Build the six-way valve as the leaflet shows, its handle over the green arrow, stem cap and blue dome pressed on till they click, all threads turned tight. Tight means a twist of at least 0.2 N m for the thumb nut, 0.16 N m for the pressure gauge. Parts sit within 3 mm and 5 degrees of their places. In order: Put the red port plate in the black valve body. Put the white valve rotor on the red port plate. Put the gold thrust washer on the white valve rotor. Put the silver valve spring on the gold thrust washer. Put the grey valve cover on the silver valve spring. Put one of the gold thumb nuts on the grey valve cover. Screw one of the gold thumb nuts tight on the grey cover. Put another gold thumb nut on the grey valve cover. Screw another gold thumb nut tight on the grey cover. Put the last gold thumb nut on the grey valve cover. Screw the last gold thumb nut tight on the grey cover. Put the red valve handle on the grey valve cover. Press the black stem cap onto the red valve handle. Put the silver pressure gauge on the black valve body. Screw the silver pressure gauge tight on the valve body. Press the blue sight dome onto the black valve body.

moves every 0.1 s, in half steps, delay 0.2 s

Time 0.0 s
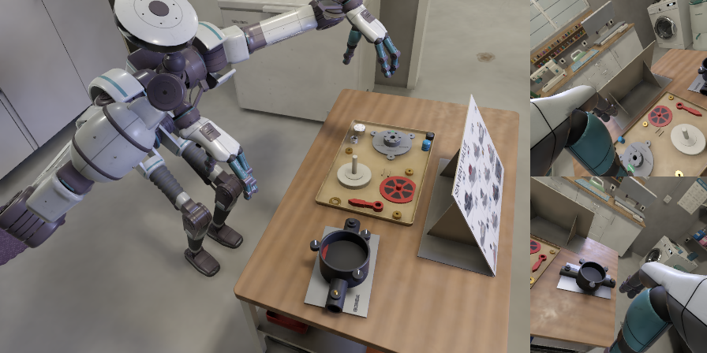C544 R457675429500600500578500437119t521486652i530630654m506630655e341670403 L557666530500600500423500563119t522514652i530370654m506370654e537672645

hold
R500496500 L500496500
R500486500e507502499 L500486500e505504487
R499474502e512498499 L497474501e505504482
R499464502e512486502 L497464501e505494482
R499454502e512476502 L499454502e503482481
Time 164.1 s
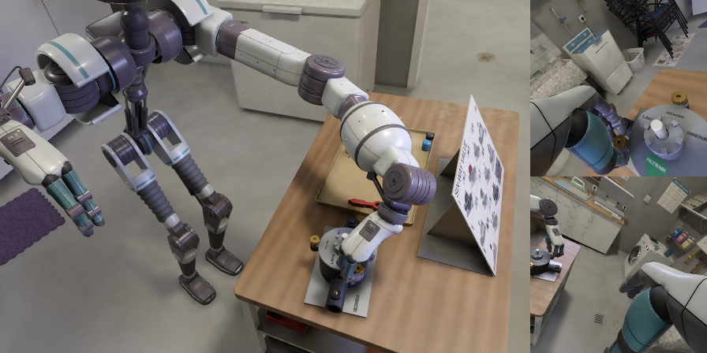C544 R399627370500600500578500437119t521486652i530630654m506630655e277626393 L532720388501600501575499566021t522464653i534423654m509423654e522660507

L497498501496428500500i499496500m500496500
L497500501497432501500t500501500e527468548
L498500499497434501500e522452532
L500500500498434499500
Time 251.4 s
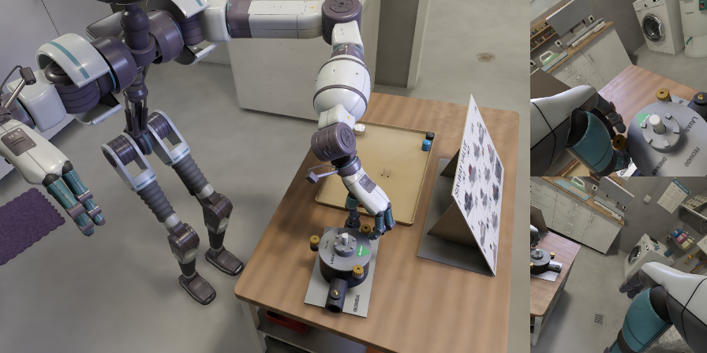C544 R399627370500600500578500437119t521486652i530630654m506630655e277627393 L541720419498600499415499553030t521467653i534417655m509417654e539637546

L500500500505386498500
L501498498506386497500e455526388
L498504499506388497500e450500388
L498500499505410498500e458470408
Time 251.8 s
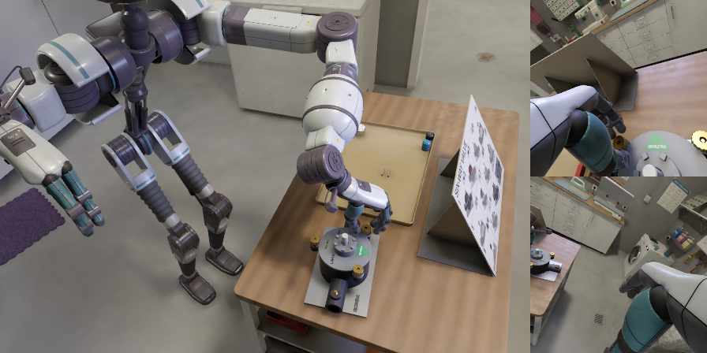C544 R399627370500600500578500437119t521486652i530630654m506630655e277626393 L541720418498600498403498476030t521467653i534417655m509417654e534642527

L500496500505442498500e469464439
L501498503505470498500
hold
hold
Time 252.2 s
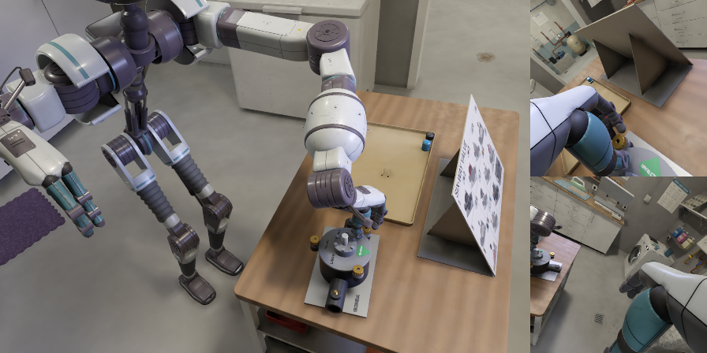C544 R399627370500600500578500437119t521486652i530630654m506630655e277626393 L541720418500600499430499429030t521467653i534417655m509417654e526639510

hold
L501498498500502500500t500498500i500501500m500501500
L500500500500504500500t500494500i500505500m500504500
L500500500500506500500m500505500
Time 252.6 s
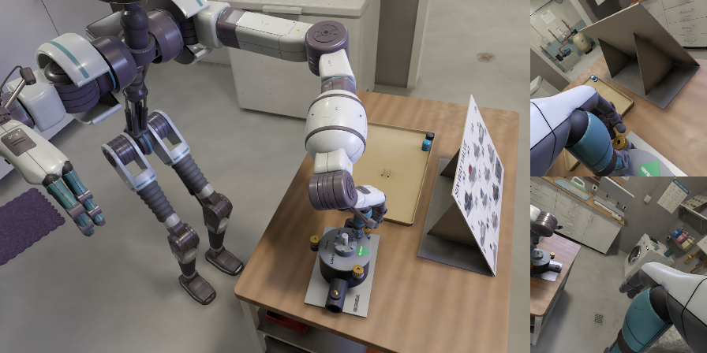C544 R399627370500600500578500437119t521486652i530630654m506630655e277626393 L541720419500600500432500427030t521467653i534417655m509417654e525639508

L500500500500508500500t500495500i500506500m500505500
L500498500500516500500t500500499i500506500m500505500e506486510
L502500501500530500500t500501500i500506500m500505500
L502500501500558500500i500501500m500505500
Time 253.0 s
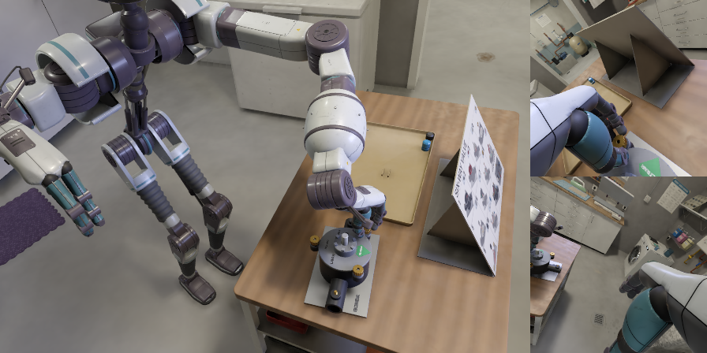C544 R399627370500600500578500437119t521486652i530630654m506630655e277626393 L541720418500600500429500430021t521463654i534422655m509422654e526639509

L499502502499584502500t501493499i499502499m500501499e534466565
L499500502497600501500t501487497i499503498m500501498
L499500502497604501500t501484496i499506498m500503498e538466592
L499498502497604501500i499507498m500504498
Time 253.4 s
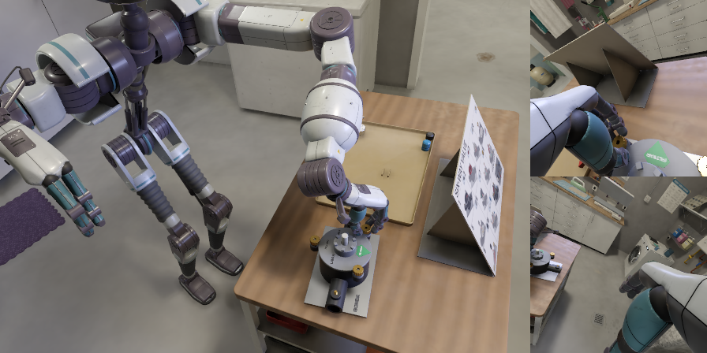C544 R399627370500600500578500437119t521486652i530630654m506630655e277626393 L541720418500600501405500470018t522463654i534424655m509425654e530634516

L502498501497602501500e530480597
L502498501496602503500i498508498m500505498
L500498500498602504500e521488585
L500498500496592503500
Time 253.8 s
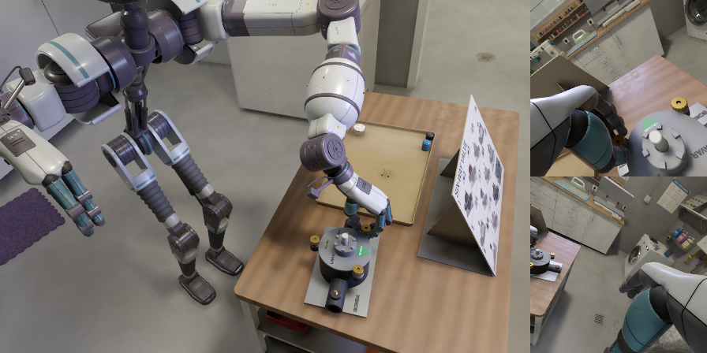C544 R399627370500600500578500437119t521486652i530630654m506630655e277626393 L541720418501600501409500541016t522461653i534424655m509424654e536628534

L500498500496582503500e507474547
L500500500498572504500
L500500500498562504500e501478516
L500498500498554504500
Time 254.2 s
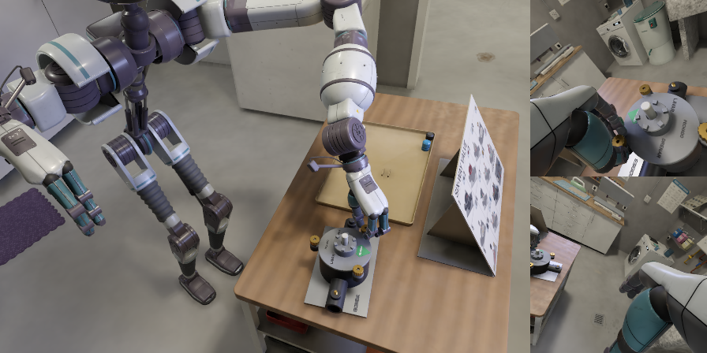C544 R399626370500600500578500437119t521486652i530630654m506630655e277626393 L541720418501600501451500587017t522461653i534424655m509424654e539625548

L500498500499550502500
L498498499499550502500
L499498497499550502500e506562514
L499498497499552502500e505592516
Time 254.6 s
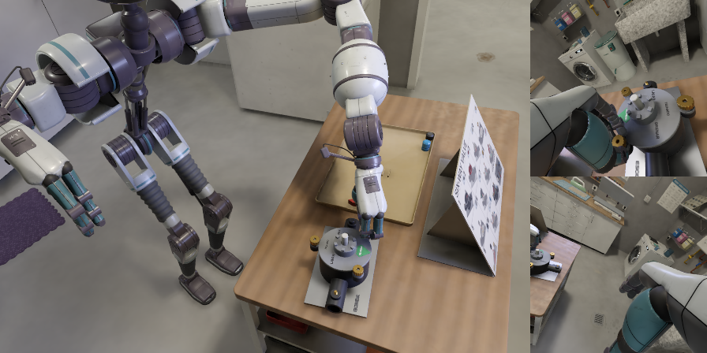C544 R399627370500600500578500437119t521486652i530630654m506630655e277626393 L541720418501600501488500599016t521461653i534425655m509424654e539623550

L498498499499552502500e501602507
L498496499500556500500e494602495
L499496497500566500500e486610475
L499496497500576500500e477606449
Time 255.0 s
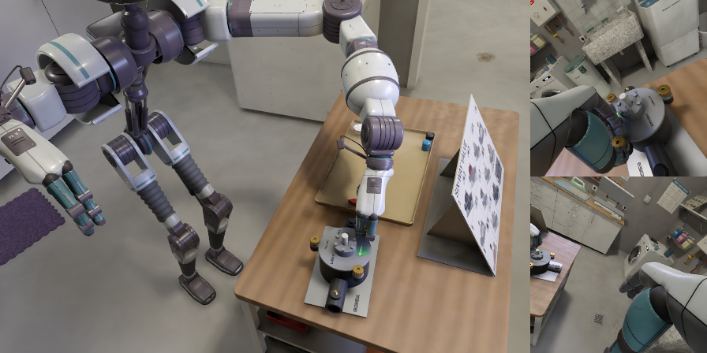C544 R399626370500600500578500437119t521486652i530630654m506630655e277626393 L541720418500600500520500598016t521462653i534425655m509425654e540638553

L499498497500586500500
L499498497502596501500
L498496499502576501500
L496496498503540499500
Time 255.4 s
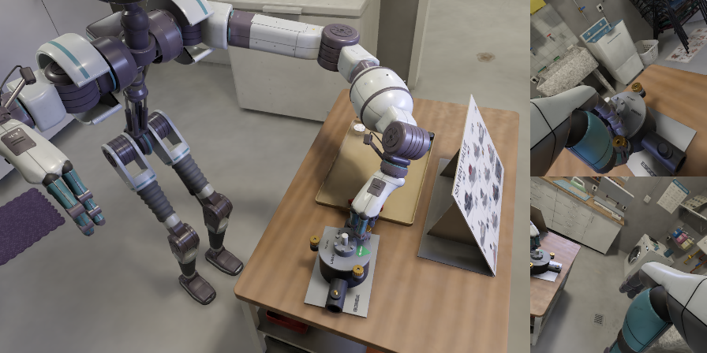C544 R399626370500600500578500437119t521486652i530630654m506630655e277626393 L541720419500600499572501570017t522462653i534425655m509425654e536657544

hold
hold
L498496499t499487497i499506498m500503499
L498496499503498499500t500494498i500503499m500502499
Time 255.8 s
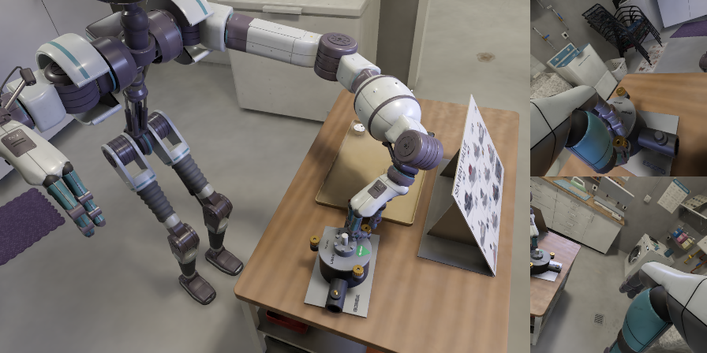C544 R399627370500600500578500437119t521486652i530630654m506630655e277626393 L541720418500600499588501548017t522462653i534425655m509425654e533659533

L498496499503494499500t501500500i500499500m500501500
L498496499501486498500t501500500m500499500
L498498499501474498500t501500500
L500500500503448499500t500500499i500499500m500498500e516496556
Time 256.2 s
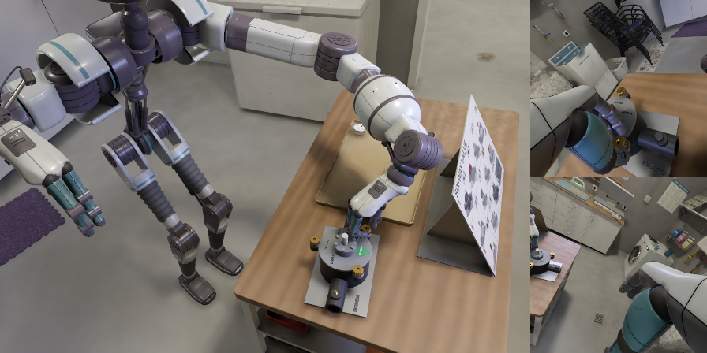C544 R399627370500600500578500437119t521486652i530630654m506630655e277626393 L541720418500600500587500550018t521463654i534425655m509425654e533659533

L500500500500422500500t500501500i500498500m500497500e525478581
L499500502500414500500t500504500i500494500m500494500
L498498504498422499500t501505500i500493500m500494500e519466575
L498500504498428499500t500503499
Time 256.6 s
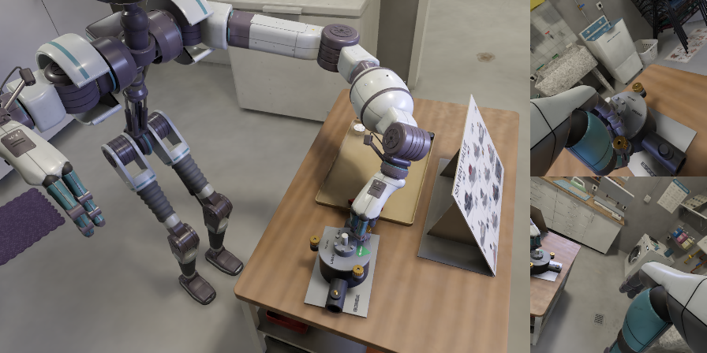C544 R399627370500600500578500437119t521486652i530630654m506630655e277626393 L541720418500600501565499576022t521465653i534423655m509424654e536657543

L500500500498432499500t500500499
L500500500497434501500t500498500m500499500e509462530
L500500500498436499500e507454517
L501500503498438499500
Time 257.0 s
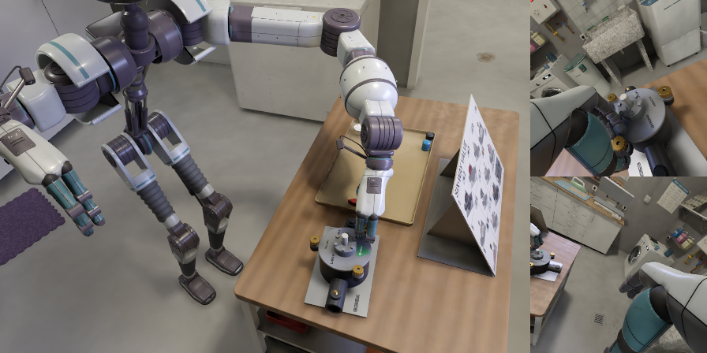C544 R399627370500600500578500437119t521486652i530630654m506630655e277626393 L541720418500600501518499598032t522469653i534417655m509418654e539650554

L499500502501438498500i500501499
L501504503501432498500e500496491
L501500498499430497500
L501500498499422497500
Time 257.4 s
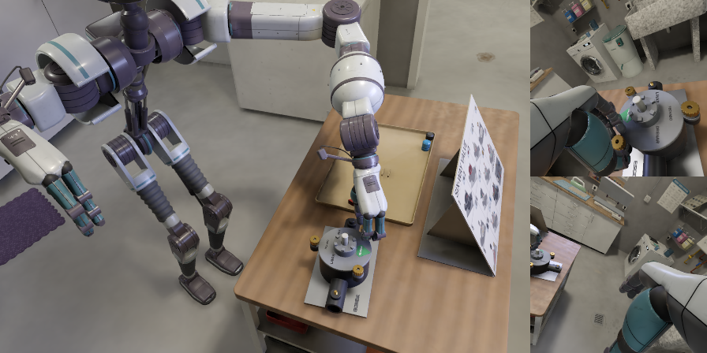C544 R399627370500600500578500437119t521486652i530630654m506630655e277626393 L541720419499600501469499595030t522467653i534417654m509417654e540644557

L501500498501410498500e490512445
L501500498502400496500
L502498496504392497500e479514406
L501502498504388497500
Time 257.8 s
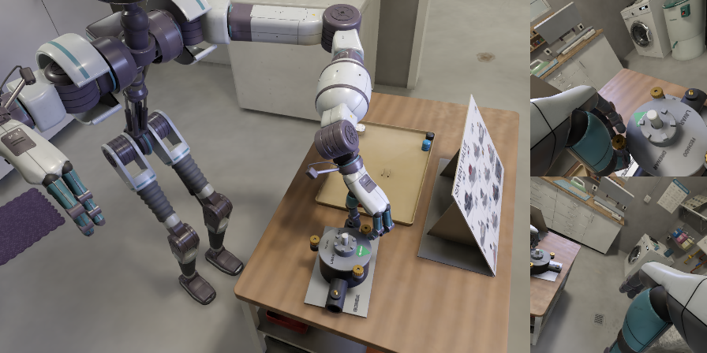C544 R399626370500600500578500437119t521486652i530630654m506630655e277626393 L541720419498600499421499562030t522467653i534417654m509417654e539646551

L502498496505386496500e464520384
L501500498505384496500e457520383
L498500499505384498500e456488382
L497500501505394498500e457456392
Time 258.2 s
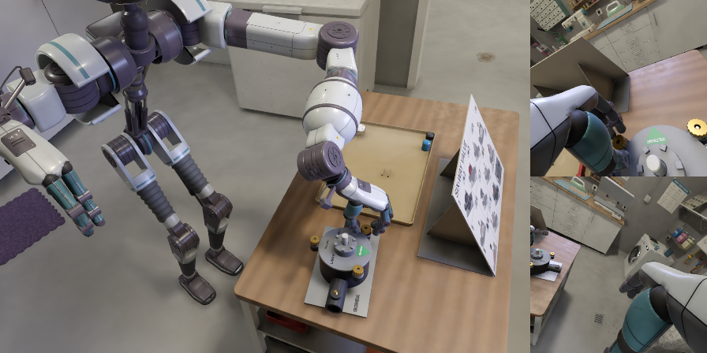C544 R399627370500600500578500437119t521486652i530630654m506630655e277626393 L541720418498600498401498488030t522467653i534417654m509417654e534651532

L501496498506424497500e466448419
L503496499505454496500e477464449
L504500502504478497500
hold
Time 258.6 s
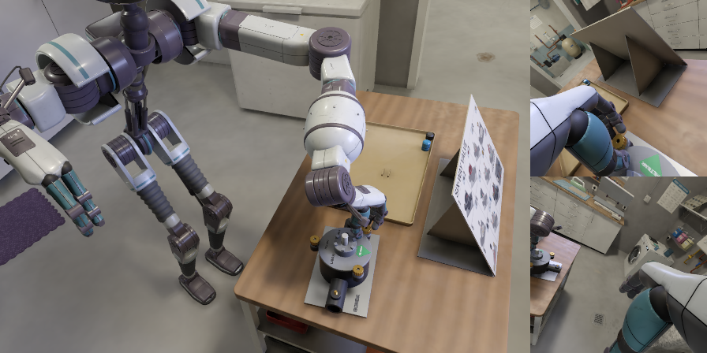C544 R399626370500600500578500437119t521486652i530630654m506630655e277626393 L541720418499600498425498434030t522467653i534417654m509417654e527645512

L501500503
hold
Lt500497500i500501501m500502500
L501500498500502500500t500495500i500503501m500505500e500488500
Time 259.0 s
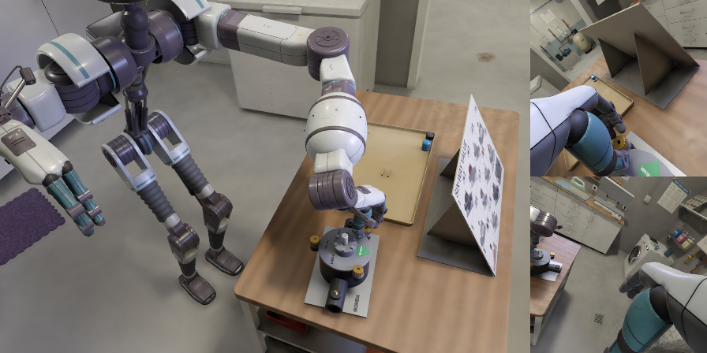C544 R399627370500600500578500437119t521486652i530630654m506630655e277626393 L541720419500600500432500427030t522467653i534417654m509417654e526644509

L500500500500506500500t500495500i500504500e501478498
L500498500500506500500t500495500i500506500m500505500e502474501
L500500500500510500500t500501500i500506500m500505500e504478502
L500500500500518500500i500505500m500505500e507484508
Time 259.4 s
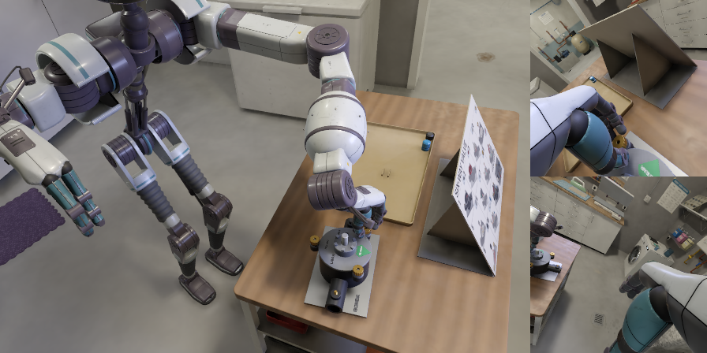C544 R399627370500600500578500437119t521486652i530630654m506630655e277626393 L541720418500600500430500429022t522464654i534421655m509422654e526641509

L502500501500534500500t500498500i500501500m500501500
L500500500499564502500t500491498i499503499m500501499e525474547
L500500500499588502500t501487497i499505498m499503498
L499498502499600502500t501486496i499507497m499506497
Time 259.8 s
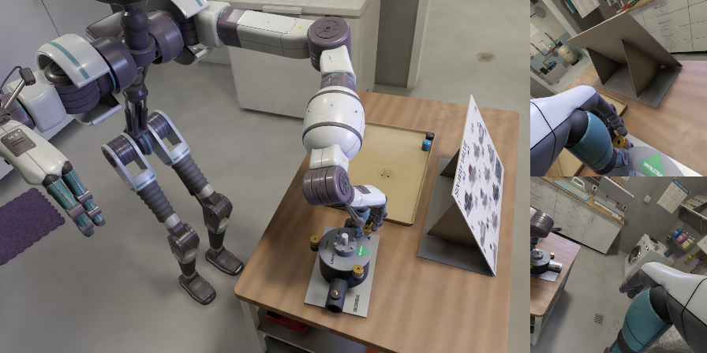C544 R399627370500600500578500437119t521486652i530630654m506630655e277627393 L541720418501600500421501438020t522464654i534424655m509425655e527638511

L501500503497604501500
L501498503497604501500t500487497
L501498503497604501500e531486604
L499498502497604501500
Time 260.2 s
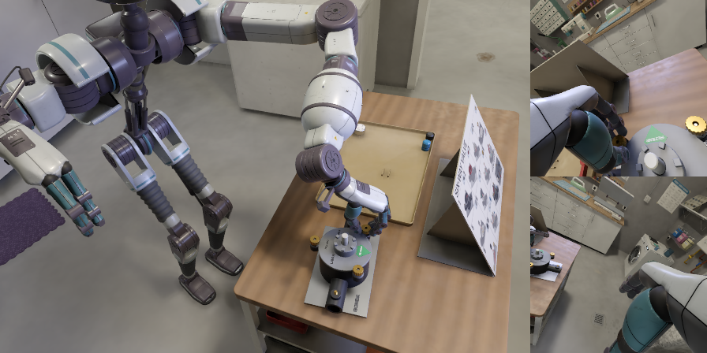C544 R399627370500600500578500437119t521486652i530630654m506630655e277626393 L541720418500600501400500510016t522461653i534425654m508425654e534633527

L501498503496600503500e519488584
L502498501496590503500
L502498501496580503500e509488552
L500498500498570504500
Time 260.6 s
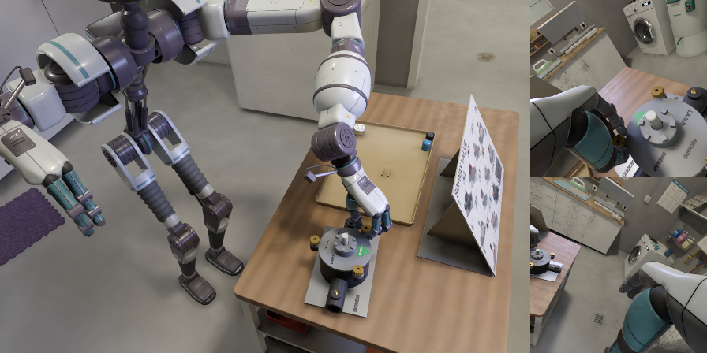C544 R399627370500600500578500437119t521486652i530630654m506630655e277626393 L541720418501600502431499573016t522461653i534424654m508424654e539630545

L500498500498562504500
L500498500498556504500
L501498498496554503500e501504507
L501498498497554501500
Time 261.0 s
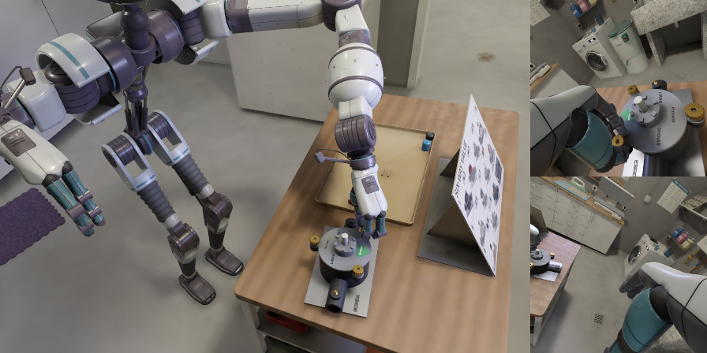C544 R399627370500600500578500437119t521486652i530630654m506630655e277626393 L541720419501600501473499596016t522460653i534425654m508424654e540628551

L499496497499554502500e502558505
L499498497499554502500e500590509
L499498497499554502500e496600500
L499496497500560500500e488604480
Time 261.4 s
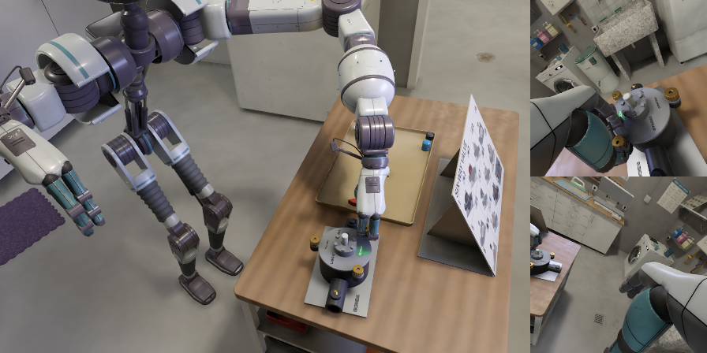C544 R399627370500600500578500437119t521486652i530630654m506630655e277626393 L541720419500600500511500599016t522461654i534425654m508424654e540633553

L499496497500572500500e478610457
L499496497500582500500e470596432
L501498498502592501500t499486496i499506499
L499498497502588501500
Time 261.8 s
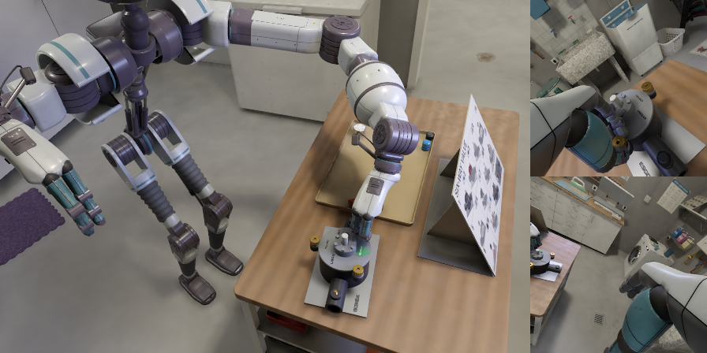C544 R399626370500600500578500437119t521486652i530630654m506630655e277626393 L541720419501600500548500588016t522461654i534426654m508425654e538654550

L497496496502556501500
hold
hold
hold
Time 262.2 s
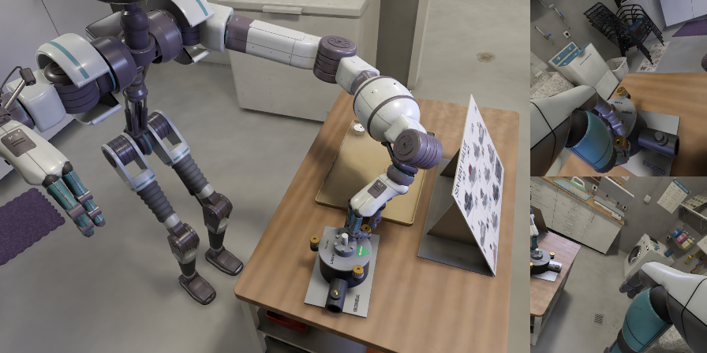C544 R399627370500600500578500437119t521486652i530630654m506630655e277626393 L541720419500600499587501549016t522462654i534426655m508425654e533661534

L498496499503498499500t499491498i499504499m500503499
L499498497503494499500t500498500i500501500m500501500
L499498497503488499500t500501500i500499500m500499500
L498498499500476500500
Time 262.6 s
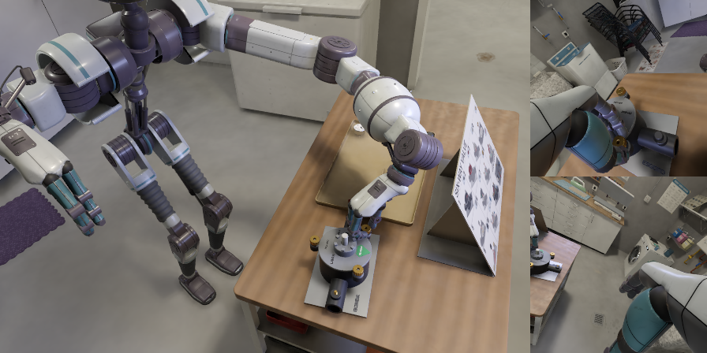C544 R399627370500600500578500437119t521486652i530630654m506630655e277626393 L541720419500600499587500549016t522462654i534426655m508425654e533661533

L498498499500444500500t500500499i500499500m500498500e519496564
L498500499501416498500t500500499i500499500e532458589
L499498502500410500500t501502500i500496500m500496500e534422586
L497498505499422502500t501504500i500492500m500494500e526422568
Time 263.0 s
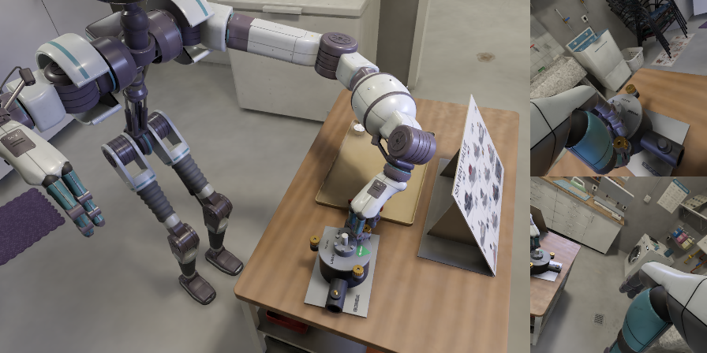C544 R399627370500600500578500437119t521486652i530630654m506630655e277626393 L541720418500600500570500571021t521465654i534424655m508424654e534661539

L498498504497430501500t500503499i499493500
L499504502498434499500t500501499i499496500
L500502500498436499500t499499500e507452522
L500500500498440499500m500499500e504444509
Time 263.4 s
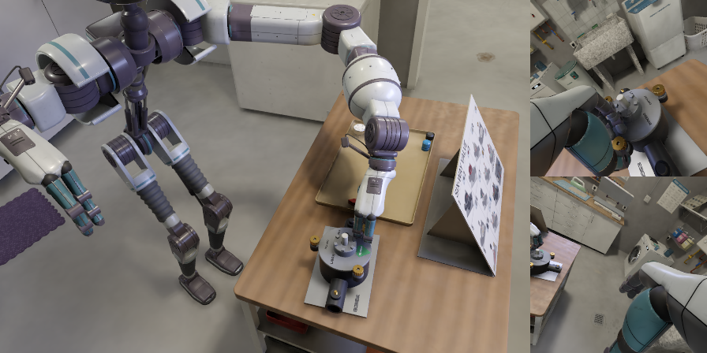C544 R399627370500600500578500437119t521486652i530630654m506630655e277627393 L541720418500600501523499597030t522468653i534417655m509418654e539647552

L499498502500442500500
L499500502500440500500
L500502500500436500500e499492488
L501500498499434497500
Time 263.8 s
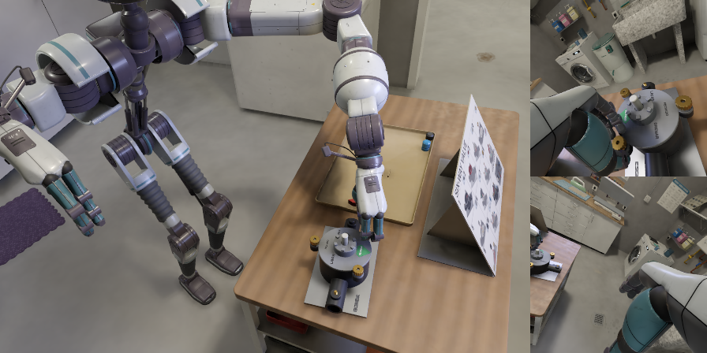C544 R399627370500600500578500437119t521486652i530630654m506630655e277626393 L541720419499600501481499598030t521467654i533417655m509417654e540638555

L503500499499430497500
L502500501501416498500e493512453
L501500498501402498500
L499498497502394496500e480510408
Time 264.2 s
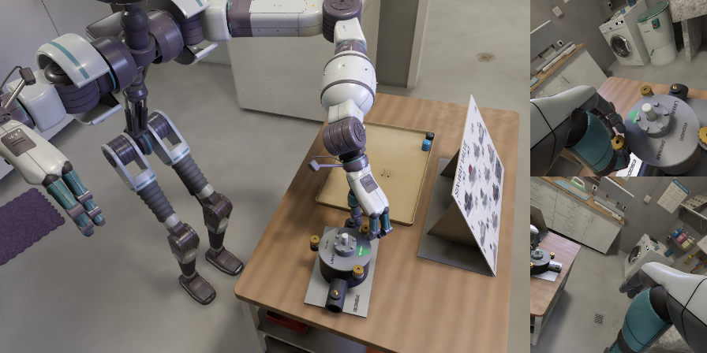C544 R399627370500600500578500437119t521486652i530630654m506630655e277626393 L541720418499600500443500582030t521467654i533417655m509417654e540638552

L501500498504388497500
L501498498504386497500e466518388
L500502500505384498500
L499498497506384497500e454526386
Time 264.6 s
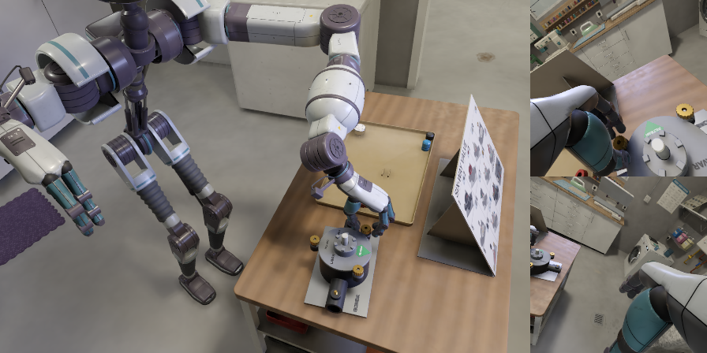C544 R399626370500600500578500437119t521486652i530630654m506630655e277626393 L541720418498600498401498514030t521467654i533417655m509417654e537641538

L498502499505388498500e452496389
L498500499506414497500e459468413
L503496499505446496500t501500500e472464442
L500498500504474497500
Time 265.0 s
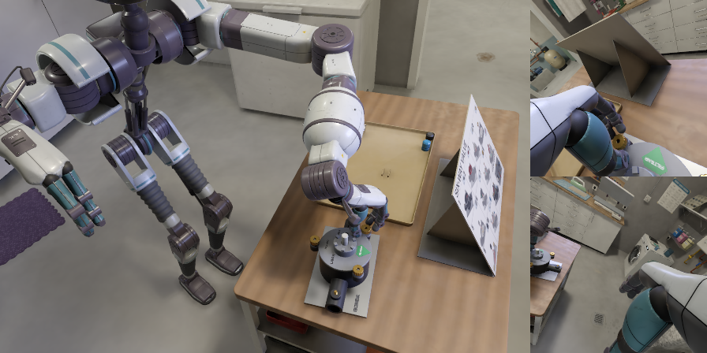C544 R399627370500600500578500437119t521486652i530630654m506630655e277627393 L541720418498600498415498447030t520467653i533417655m509417654e529645517

L502498501503490499500
hold
L500500500
Lt500498500i500502500m501501500
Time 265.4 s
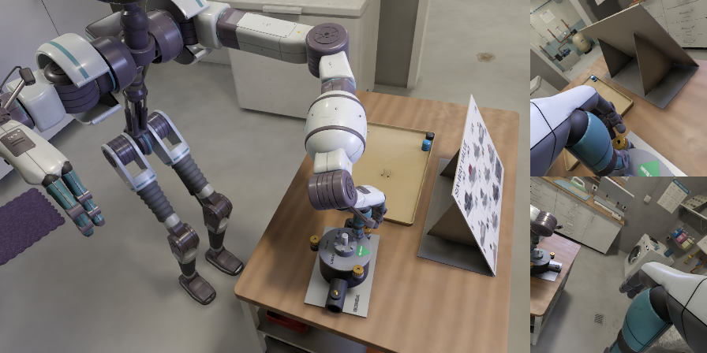C544 R399627370500600500578500437119t521486652i530630654m506630655e277626393 L541720418500600500432500427030t521467653i533417655m509417654e526641509

L500500500500502500500t500494500i500505500m501504500e501486498
L500500500500504500500i500506500e501478498
L500498500500506500500t500495500i500506500m500505500e501476498
L500498500500508500500t500500499i500506500m500505501e501478503
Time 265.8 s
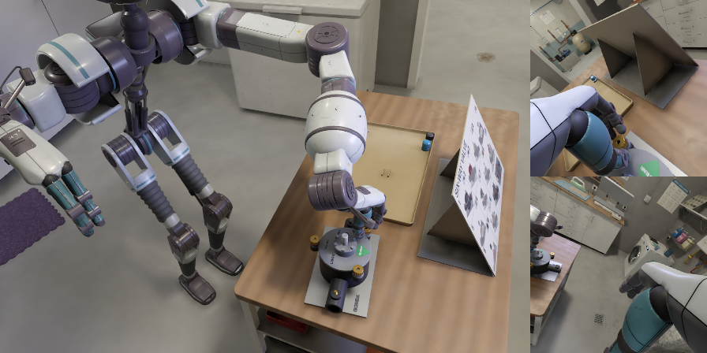C544 R399627370500600500578500437119t521486652i530630654m506630655e277626393 L541720418500600500431500428024t521464654i533420655m509419654e526640509

L501500503500514500500i500506499m500505500e504480509
L501500503500526500500t500497499i500502499m500500499
L500502500499554502500t501490498i499503498m499501498
L500500500499582502500t501485497i499504498m499502498e533468562
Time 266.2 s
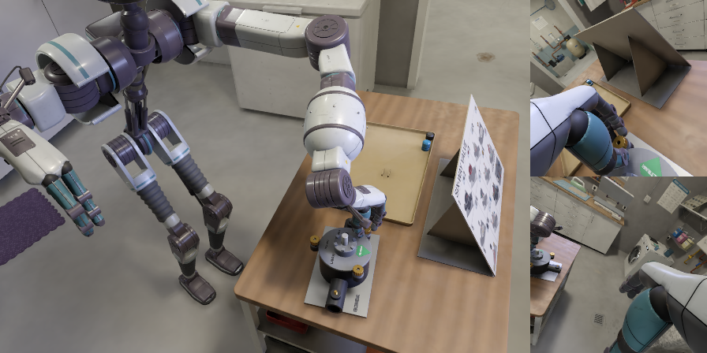C544 R399626370500600500578500437119t521486652i530630654m506630655e277626393 L541720418500600500427500432020t521464653i534425655m509424655e526635509

L501498503500600500500t501485496i499506498m499505498e540474584
L501498503498604499500i499507498
L501498503497604501500e538484601
L501498503496604503500t500488497
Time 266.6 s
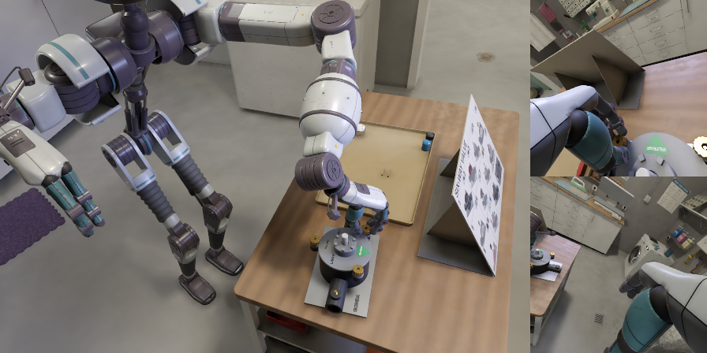C544 R399627370500600500578500437119t521486652i530630654m506630655e277627393 L541720418500600501401500486017t522461653i534424654m508424654e531631520

L502498501496604503500e528486598
L502498501496602503500
L502498501497592501500e515490571
L502498501496582503500
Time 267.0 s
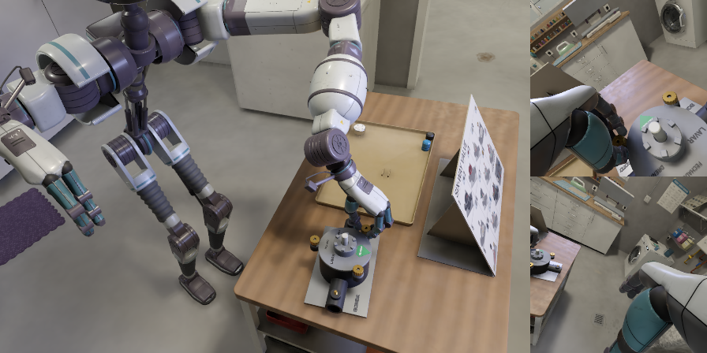C544 R399627370500600500578500437119t521486652i530630654m506630655e277626393 L541720418500600501417500556016t522461653i534424654m508424653e537628539

L500498500498574504500e506488537
L502498501498566504500
L500498500498556504500e501492512
L500498500496552503500
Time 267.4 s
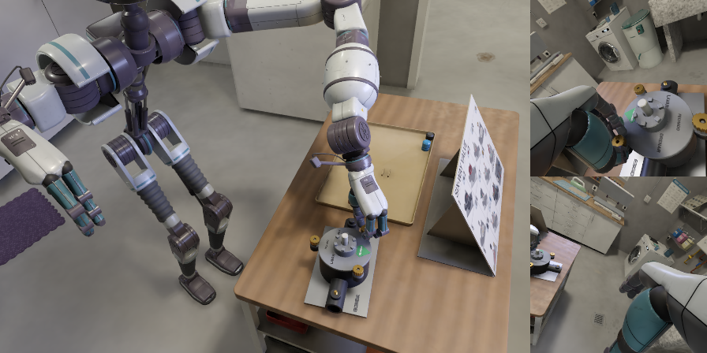C544 R399627370500600500578500437119t521486652i530630654m506630655e277627393 L541720419501600501455499589016t522460653i534424654m508424654e539626549

L501498498497550501500
L501498498497552501500
L499498497499552502500e503574506
L499498497499552502500e500596504
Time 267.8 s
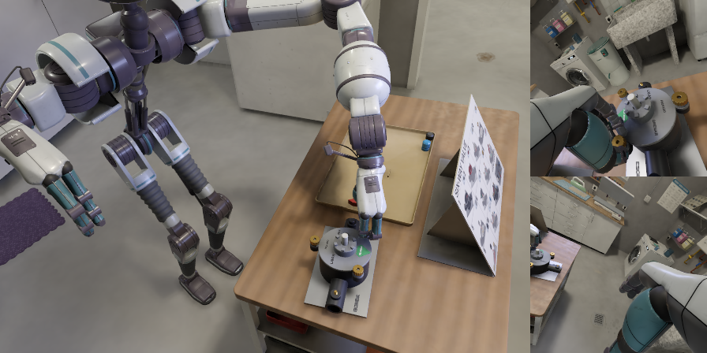C544 R399627370500600500578500437119t521486652i530630654m506630655e277626393 L541720419501600500492500600016t521461653i534425654m508424654e540626551

L499498497500554500500e494606495
L499496497500566500500e486610475
L499496497500576500500e477612449
L499498497502586501500e471584422
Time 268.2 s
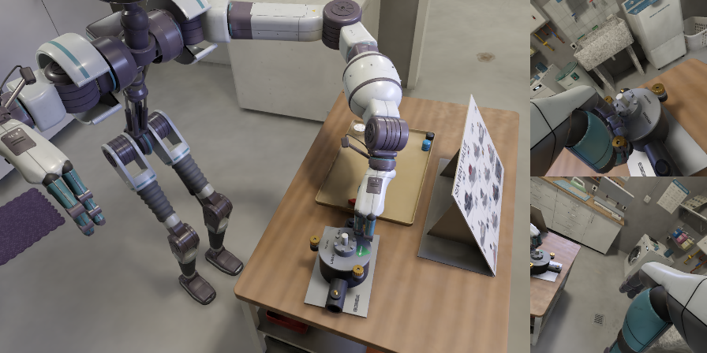C544 R399626370500600500578500437119t521486652i530630654m506630655e277626393 L541720419501600500529500596016t522461653i534425654m508424653e540643552

L499498497502596501500
L499496497502576501500
L497496496502540501500
hold
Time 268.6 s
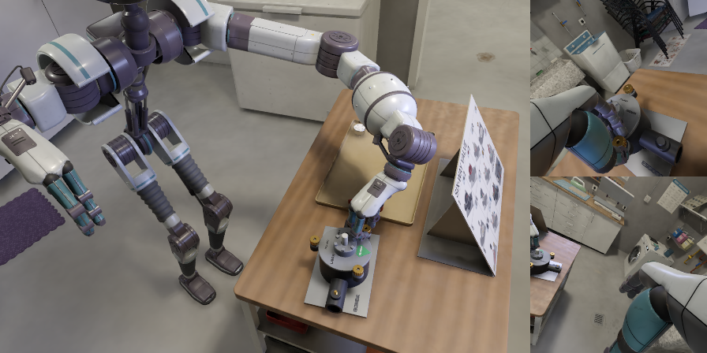C544 R399627370500600500578500437119t521486652i530630654m506630655e277627393 L541720419500600499583501556016t522461653i534425654m508425653e535660539

Lt498486496m501503499
Lt498487496
L496496498503498499500t499494498i499503499m500502499
L496496498503496499500t501500500i500499500m499501500
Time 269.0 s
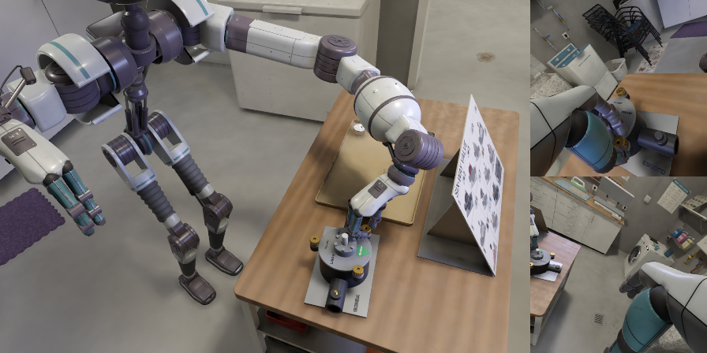C544 R399626371500600500578500437119t521486652i530630654m506630655e277627393 L541720419499600499588501548016t522461653i534425654m509425654e533660533

L498498499501490498500t501500500m499500500
L498498499501482498500t501500500m499499500
L500500500503456499500t501500500i500499500m500498500e513496545
L499500497503426499500t501501500i500498500m500497500e523482577
